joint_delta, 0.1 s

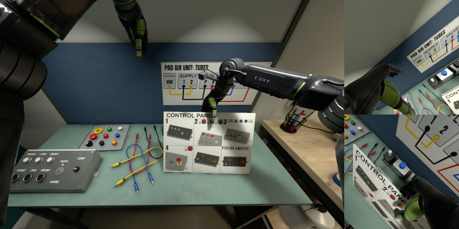R joints 111 34 -104 75 -70 82 -151, 527 -169 242, -50 2 -86, 84 22 -49, 40, tips 15 20 124, 21 74 125, 4 74 126, -12 75 122, -28 77 109. L joints 123 15 -77 53 79 -98 37, 581 109 504, 0 0 -100, -100 0 0, 96, tips 15 12 123, 21 -106 124, 4 -106 125, -13 -107 122, -28 -104 102. Torso joints 443. Base. Head 0 37. Camera 112 0 576, 80 1 -60, 1 -100 0

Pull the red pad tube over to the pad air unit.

R500500500500500500500490t500505500i500496500m500495500r500495500l500495500 B500500500
